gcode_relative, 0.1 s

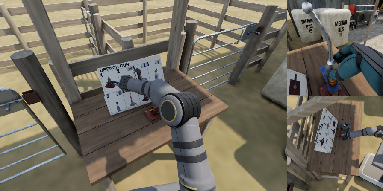R 597 -17 199, 62 -36 -70, -50 -87 0, 23, tips 14 20 105, 19 55 105, 4 56 105. Base. Camera 24 147 710, 72 -11 -68, -15 -99 0

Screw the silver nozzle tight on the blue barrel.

G91 G1 X-0.4 Y0.2 Z0.2 A0.1 B0.1 C0.7 S8.3
M100 (thumb) -1.3 -10.8 4.0
M100 (index) 0.6 5.8 2.0
M100 (middle) -0.1 3.6 1.0
